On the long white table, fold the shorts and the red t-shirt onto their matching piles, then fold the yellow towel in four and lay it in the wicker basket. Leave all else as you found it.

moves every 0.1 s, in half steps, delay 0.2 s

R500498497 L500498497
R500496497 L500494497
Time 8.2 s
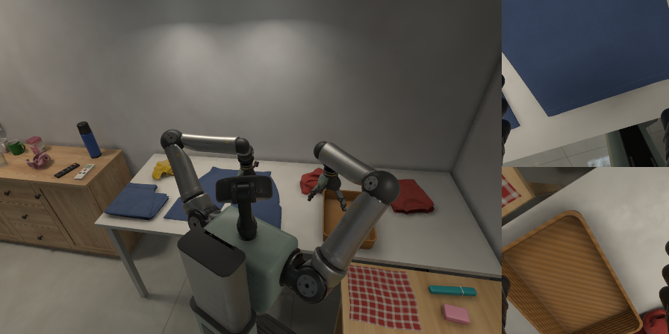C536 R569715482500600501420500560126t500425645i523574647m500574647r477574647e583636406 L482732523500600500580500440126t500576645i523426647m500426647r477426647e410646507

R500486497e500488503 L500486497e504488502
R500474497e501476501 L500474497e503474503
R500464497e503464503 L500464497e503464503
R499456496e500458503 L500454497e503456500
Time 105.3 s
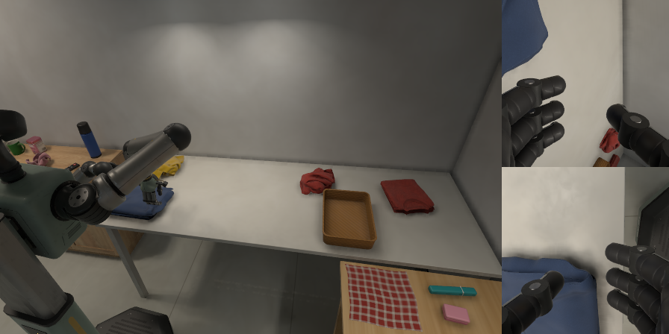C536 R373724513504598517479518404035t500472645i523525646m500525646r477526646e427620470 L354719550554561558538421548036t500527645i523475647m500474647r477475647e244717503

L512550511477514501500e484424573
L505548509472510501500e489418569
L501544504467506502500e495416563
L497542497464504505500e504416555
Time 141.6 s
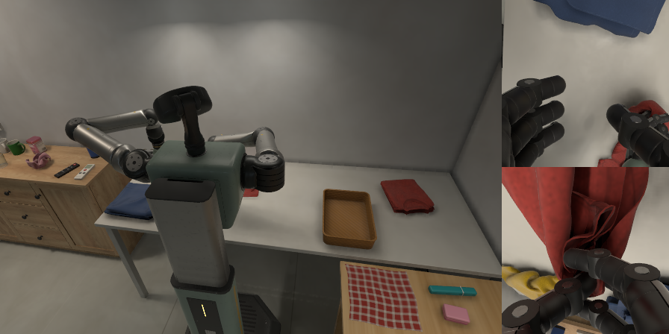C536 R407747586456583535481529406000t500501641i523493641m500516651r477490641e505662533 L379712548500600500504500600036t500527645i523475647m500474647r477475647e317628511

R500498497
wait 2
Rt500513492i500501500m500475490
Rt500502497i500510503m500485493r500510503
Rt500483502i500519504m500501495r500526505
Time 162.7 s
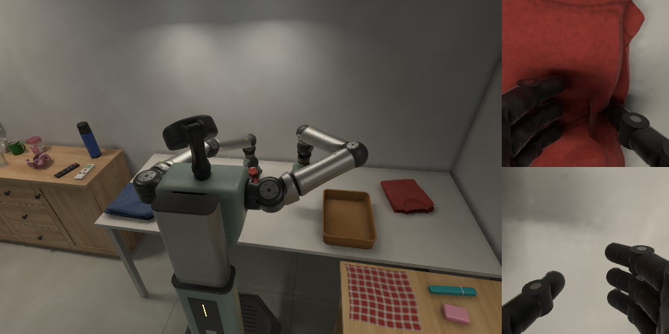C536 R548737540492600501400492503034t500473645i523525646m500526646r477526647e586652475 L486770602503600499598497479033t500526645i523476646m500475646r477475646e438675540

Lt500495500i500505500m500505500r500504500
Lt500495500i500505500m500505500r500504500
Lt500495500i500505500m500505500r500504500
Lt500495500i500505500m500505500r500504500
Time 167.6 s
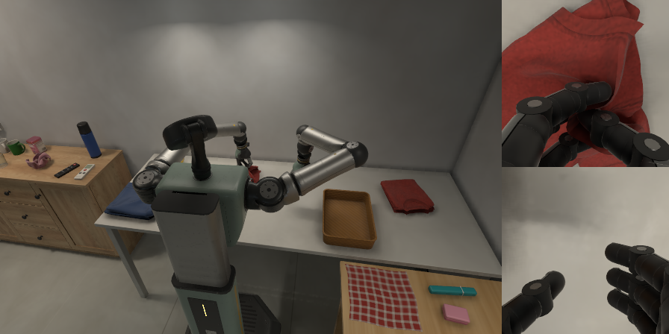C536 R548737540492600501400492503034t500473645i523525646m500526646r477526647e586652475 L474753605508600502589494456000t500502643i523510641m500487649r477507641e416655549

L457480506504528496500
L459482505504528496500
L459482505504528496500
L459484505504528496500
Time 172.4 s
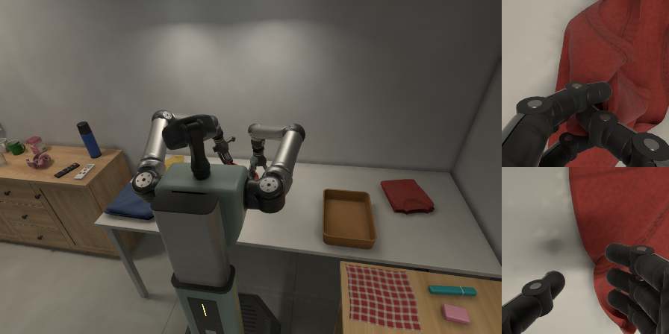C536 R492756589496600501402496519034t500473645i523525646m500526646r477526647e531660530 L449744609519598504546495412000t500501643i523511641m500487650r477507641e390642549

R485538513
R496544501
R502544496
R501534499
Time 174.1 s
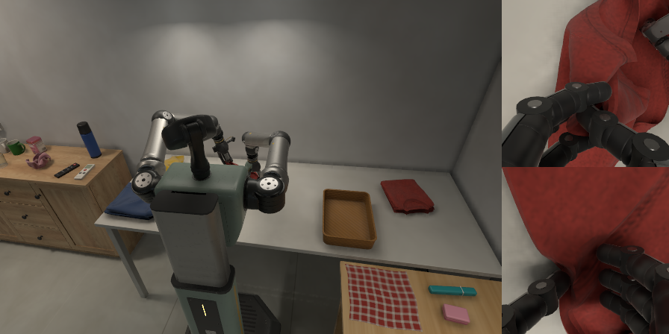C536 R486770594497600501402496520021t500479645i523517646m500518646r477518647e522668532 L449744609519598504546495412000t500501643i523511641m500487650r477507641e390642549

Rt500505500i500496500m500496500r500495500
Rt500505500i500496500m500496500r500495500
Rt500505500i500496500m500496500r500495500
Rt500505500i500496500m500496500r500495500
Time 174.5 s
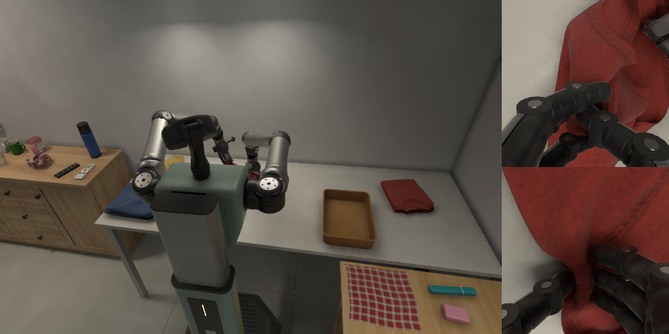C536 R486770594496600501402496520012t500484645i523512646m500514646r477512647e522668532 L449744609519598504546495412000t500501643i523511641m500487650r477507641e390642549

Rt500505500i500496500m500496500r500495500
Rt500505500i500496500m500496500r500495500
Rt500505500i500496500m500495500r500495500
Rt500505500i500496500m500495500r500495500
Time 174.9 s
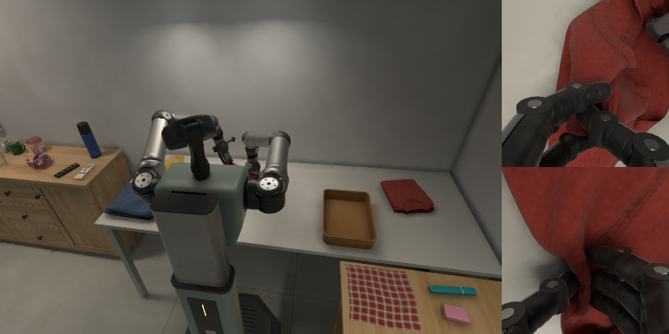C536 R486770594496600501402496520004t500488645i523508646m500510647r477507647e522668532 L449744609519598504546495412000t500501643i523511641m500487650r477507641e390642549

Rt500506500i500496500m500495500r500495500
Rt500502499i500496500m500499499r500495499
Rt500501499i500495500r500496499
Rt500506497i500499499m500496498
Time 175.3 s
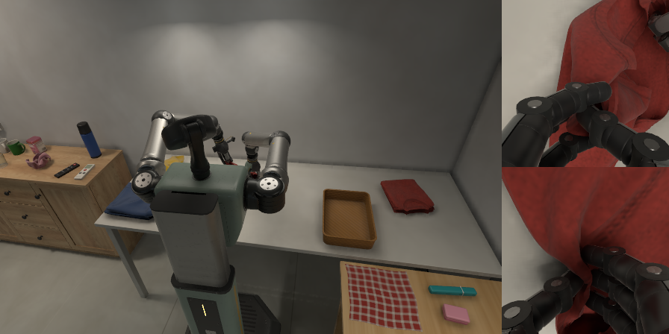C536 R486770594496600502402496520002t500490646i523505647m500510647r477504647e522668532 L449744609519598504546495412000t500501643i523511641m500487650r477507641e390642549

Rt500515493i500495497m500491497r500493497
Rt500523488i500491495m500487495r500489494
Rt500524487i500490495m500485494r500488494
Rr500490495
Ri500496498
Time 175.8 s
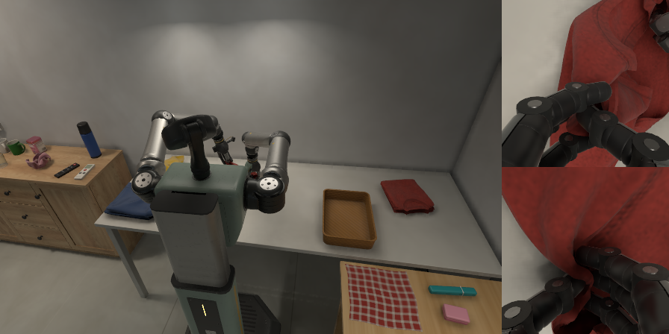C536 R487770594497600501402496520001t500492645i523499644m500511647r477499645e522668532 L449744609519598504546495412000t500501643i523511641m500487650r477507641e390642549

hold
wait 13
R502500496
R502494496 L500496497
R500490497
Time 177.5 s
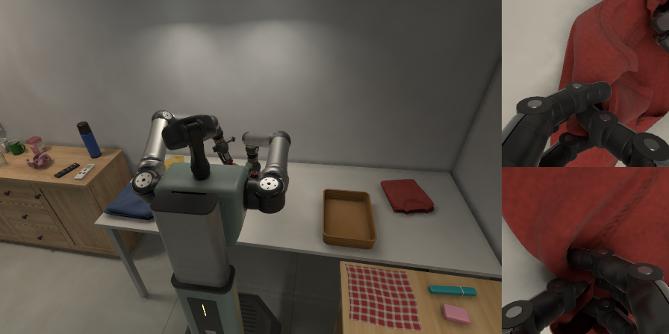C536 R487770594497600501402496520001t500493644i523495642m500512647r477497644e523668532 L449744609519598504546495412000t500501643i523511641m500487650r477507641e390642549

R500484497r500494497 L500494497
R499480496
R502474496 L500494497
R504468496500494500500 L497492497501498501500
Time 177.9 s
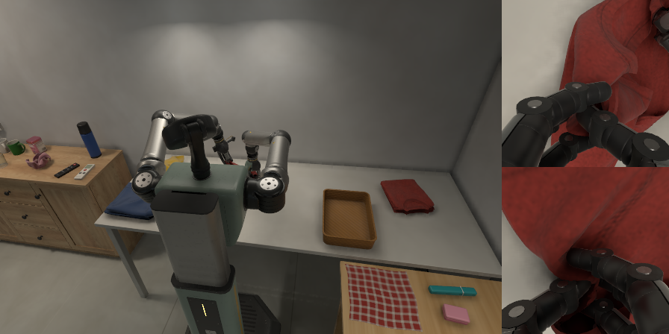C536 R487767594497600501402497520000t500496643i523495642m500514648r477495643e523667532 L449744609519598504546495412000t500501643i523511641m500487650r477507641e390642549

R509458495500488500500 L496486498
R513444494500480500500 L495480497501498501500
R517428495500474500500 L492474494500496503500
R516428494500470500500 L492472491501496504500
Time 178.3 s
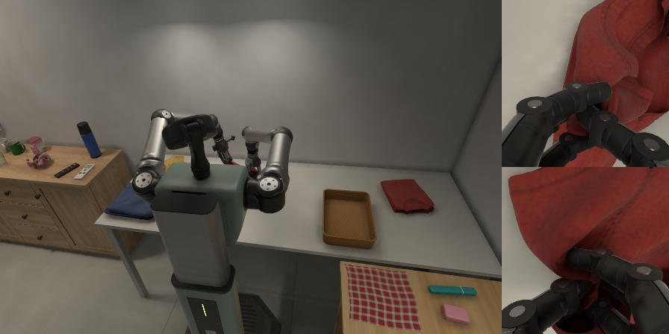C536 R488758593497600501401497511000t500497643i523494642m500514648r477494643e526660531 L449741609518598505548496412000t500501643i523511641m500487650r477507641e389640548

R515432492501470499500m500480492e505450488 L495470491501496504500
R515436492503472497500 L496470490503498503500
R516438491504472496500 L498468489505500503500
R513442488505472493500 L497468487505500503500
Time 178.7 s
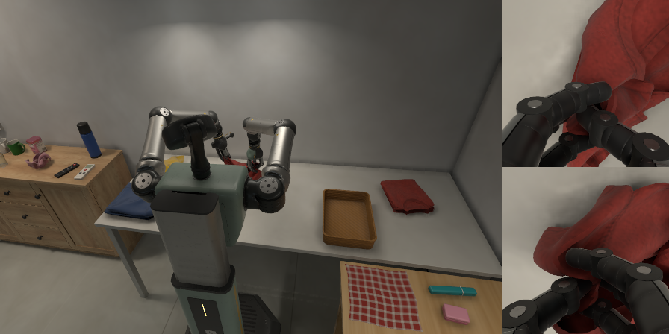C536 R492743592497600502401498489000t500497643i523494642m500514648r477494643e528649528 L447735608515599507550498413000t500501643i523511641m500487650r477507641e389635546

R513442488505472493500 L497466484505498503500
R512444487506472495500 L495466483505498503500
R514444485506470495500 L497464484505500503500
R512446484505472493500 L497466481505500503500
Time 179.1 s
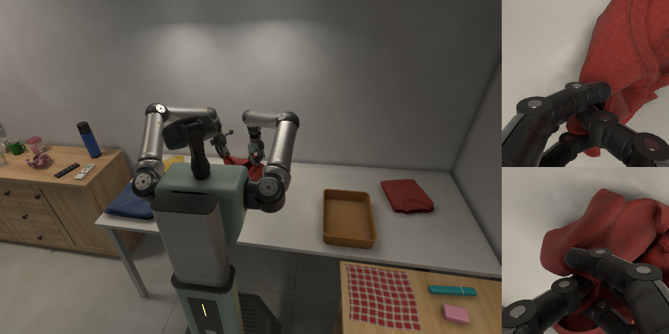C536 R495731590501600506405503468000t500498643i523494641m500514648r477494643e531639524 L446728605513599511551503414000t500501643i523511641m500487650r477507641e386629543

R512448484505472493500 L496466480505500503500
R511450482506472495500m500480492e509460474 L494464478505500503500
R511450479506472495500 L496462477
R511452477505472493500 L497462476505500503500
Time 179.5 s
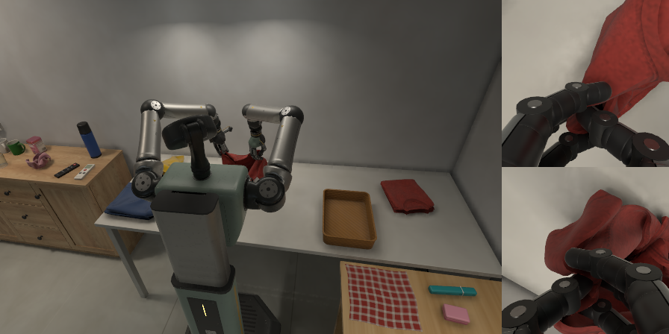C536 R497720587504599511415509448000t500498643i523494641m500514649r477493643e534630518 L445721601511598515550508414000t500501643i523511641m500487650r477507641e384624540

R511454477506472495500 L496462474505500503500
R510458475506472495500 L495462473505498503500
R510460475505472493500 L495462473505498503500
R507462475505472493500 L493460471505500503500
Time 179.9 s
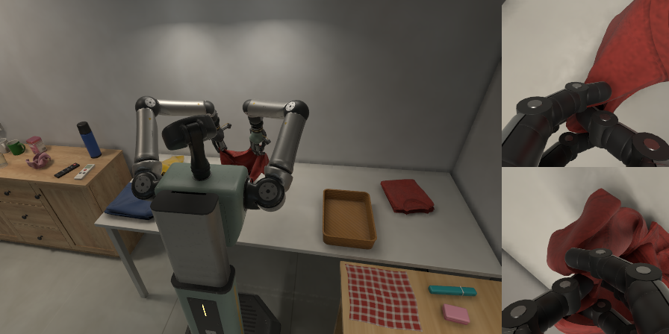C536 R500710583505598517428515432000t500498643i523494641m500514649r477493642e539623511 L444713596509598519551512415000t500501643i523511641m500487650r477507641e381618535

R507464475506472495500 L495458470505500503500
R509468474506474495500 L495460470
R507474475504476496500 L496464471503500503500
R504480480503480497500 L496470477503500503500
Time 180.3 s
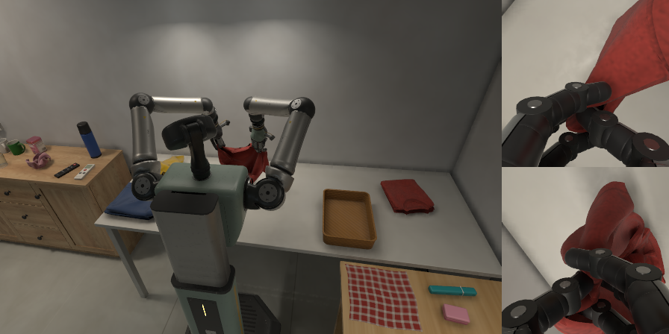C536 R502702578506597522445522419000t500498642i523494641m500515649r477493642e543618504 L443704591507597523551516415000t500501643i523511641m500487650r477507641e379613530

R504486486503486497500 L495478483503500503500
R501494492
R499496496501498499500 L499496496
hold
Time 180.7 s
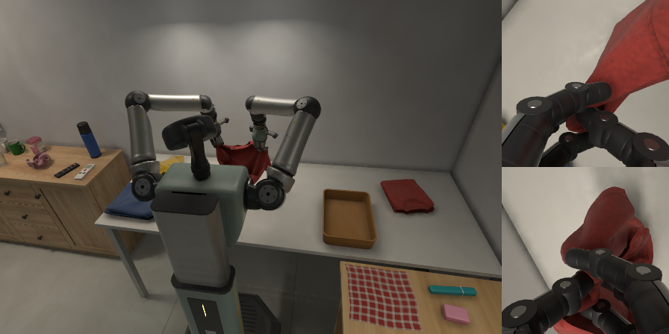C536 R502699575505597525455525414000t500499642i523494641m500515649r477493642e546616500 L442699587505597525550519416000t500501643i523511641m500487650r477507641e378610527

hold
R500498497
hold
L500498497
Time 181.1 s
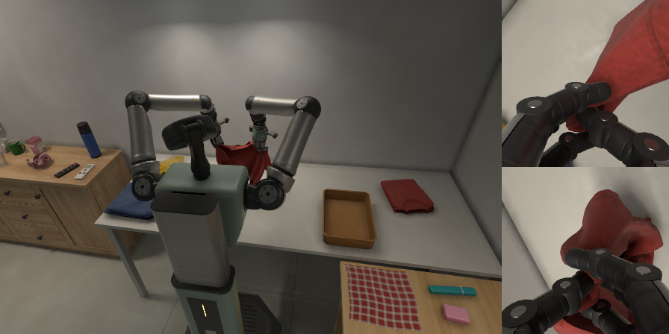C536 R502699575505597525455525414000t500499642i523494641m500515649r477493642e546616500 L442699587505597525550519416000t500501643i523511641m500487650r477507641e378610527

L502498496
hold
hold
L499498499501500499500
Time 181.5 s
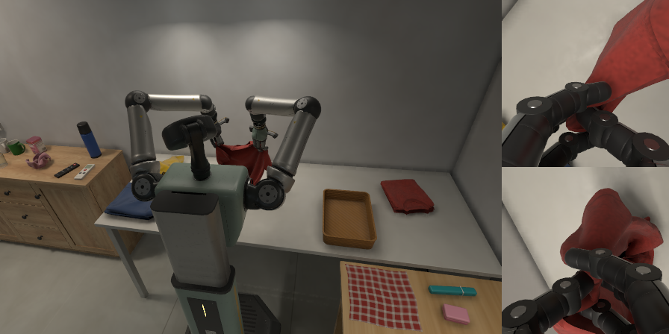C536 R502699575505597525455525414000t500499642i523494641m500515649r477493642e546616500 L443699587505597525550519416000t500501643i523511641m500487650r477507641e378610527

hold
hold
hold
hold
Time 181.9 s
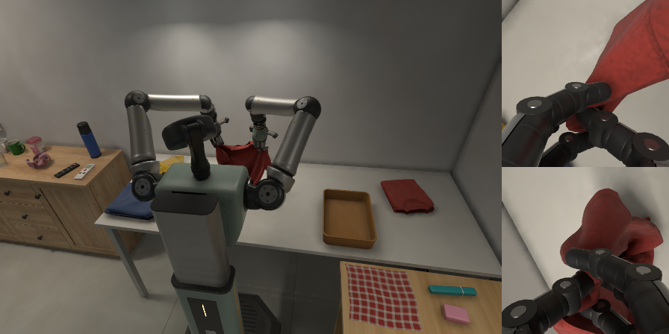C536 R502699575505597525455525414000t500499642i523494641m500515649r477493642e546616500 L443699587506597525550519416000t500501643i523511641m500487650r477507641e377610527

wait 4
R501482489503496497500 L498482489503502500500
R500460479507494496500e503478473 L496462477508504501500
R496438466513492494500e505468458 L492438464513504499500
R496424456515490492500e509466447 L491424457517506498500
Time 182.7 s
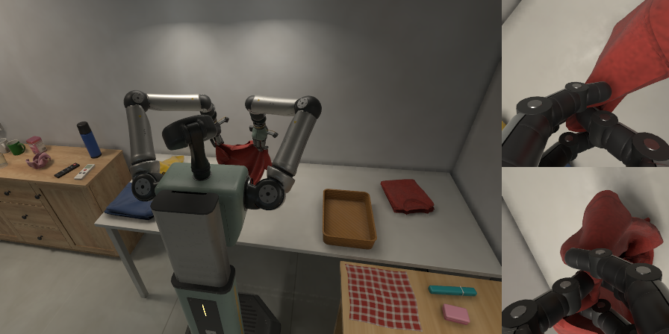C536 R503696573506596528457528414000t500499642i523494641m500515649r477493642e547614497 L442696586506596528549521416000t500501643i523511641m500487650r477507641e376608524

R497418452516490491500 L492418454520508498500
R496420453516490491500 L489422454518508500500e463486464
R496424456516488491500 L489424454517508501500e464490468
R496424456516488491500 L490424455518508500500
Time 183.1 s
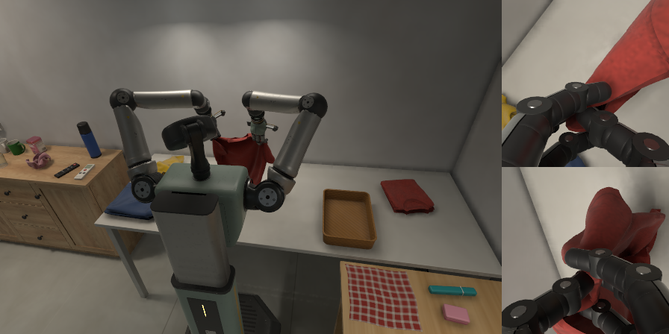C536 R502678563509591540466541415000t500499642i523494641m500515649r477493642e549606484 L440678576509591540545533417000t500501643i523511641m500487650r477507641e367602513

R495424451516490491500 L492424451520508501500
R493422447517492493500 L491422447518508503500
R494424444516494494500e501480438 L489424445518508503500
R493426447515494492500e497482436 L488426447518508503500
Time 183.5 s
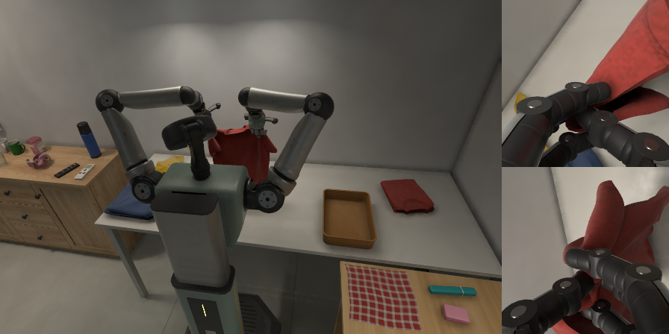C536 R501662554511584553476554419000t500499642i523494641m500515649r477493642e551601470 L438662567511584552540545420000t500501642i523511641m500486650r477507641e360598502

R493432450515494492500 L488432450517508504500t500484490
R492438454513496494500 L490440453515506502500e481496463
R494450463510498494500 L492450461513504502500e485500484
R496464474509498495500e500496482 L495464473507504502500e489504496
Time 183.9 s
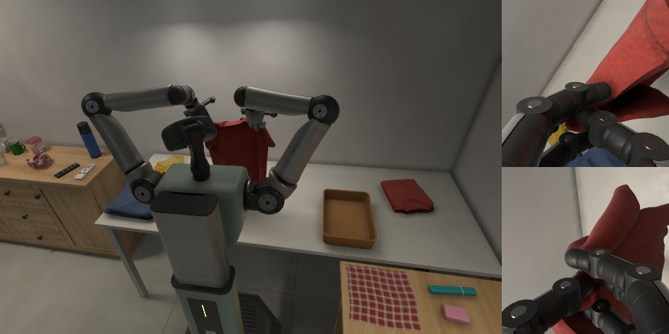C536 R499647543513577562482564425000t500499642i523494641m500515649r477493642e551598457 L436647556513577563534556424000t500501642i523511641m500486650r477507641e355596491

R498482486e504502496 L497482487503502500500
hold
L499500499501500501500
hold
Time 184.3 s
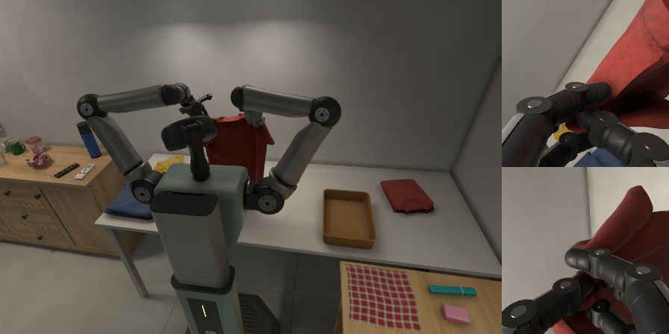C536 R499642539514574565484567427000t500499642i523494641m500515649r477493642e551598455 L435642553514575565533558426000t500501642i523511641m500486650r477507641e353597490

L499498496
hold
R497498497 L500498497
R497498497
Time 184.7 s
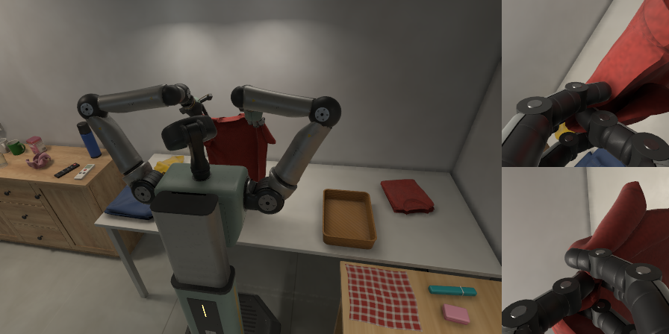C536 R499642539514575565484567427000t500499642i523494641m500515649r477493642e551598455 L435642552514574565532559426000t500501642i523511641m500486650r477507641e353597490

hold
R499498496
hold
hold
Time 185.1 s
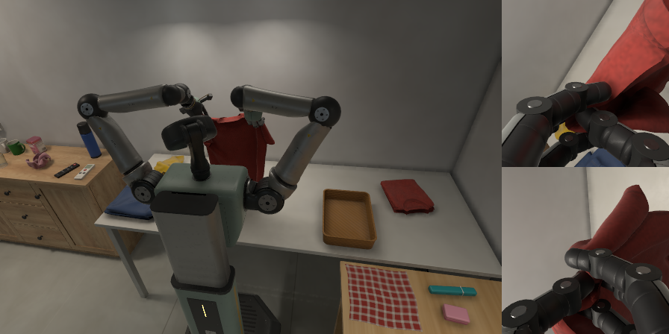C536 R499642539514575565484567427000t500499642i523494641m500515649r477493642e551598455 L435642553514575565532559426000t500501642i523511641m500486650r477507641e353597490

hold
hold
hold
hold
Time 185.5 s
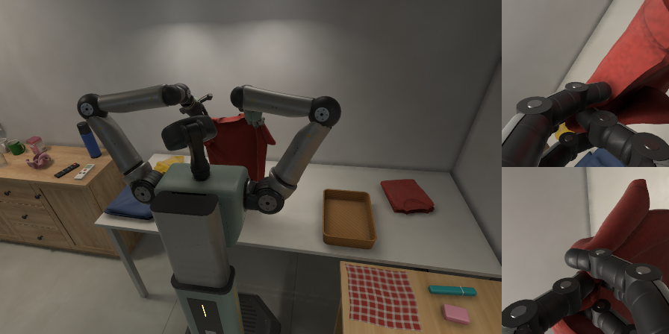C536 R499642539514575565484567427000t500499642i523494641m500515649r477493642e551598455 L435642553514574565532559426000t500501642i523511641m500486650r477507641e353597490

hold
hold
hold
hold
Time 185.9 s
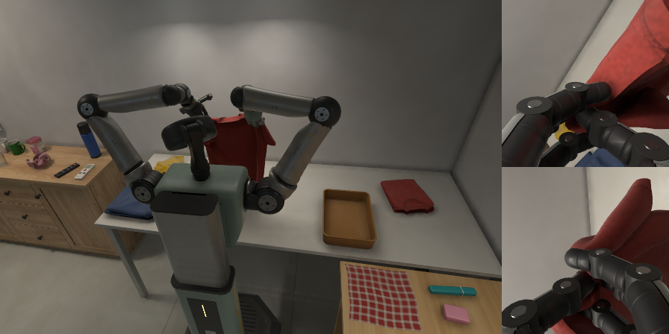C536 R499642539514575565484567427000t500499642i523494641m500515649r477493642e551598455 L435642553514574565532559426000t500501642i523511641m500486650r477507641e353597490

hold
hold
hold
hold
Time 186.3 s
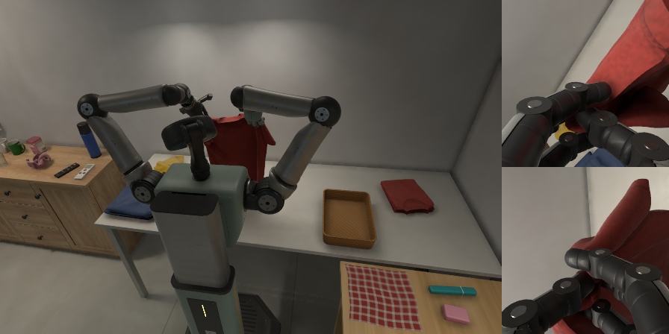C536 R499642539514575565484567427000t500499642i523494641m500515649r477493642e551598455 L435642553514574565532559426000t500501642i523511641m500486650r477507641e353597490

hold
hold
hold
hold
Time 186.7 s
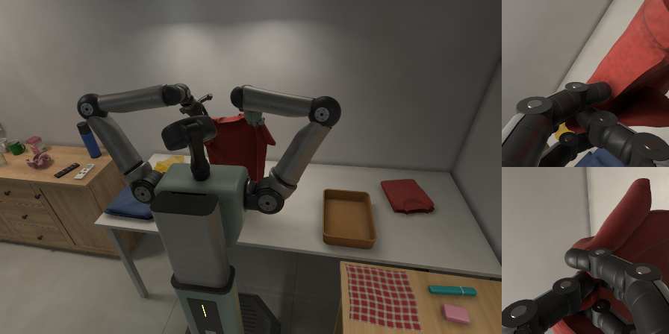C536 R499642539514575565484567427000t500499642i523494641m500515649r477493642e551598455 L435642553514574565532559426000t500501642i523511641m500486650r477507641e353597490

hold
hold
hold
hold
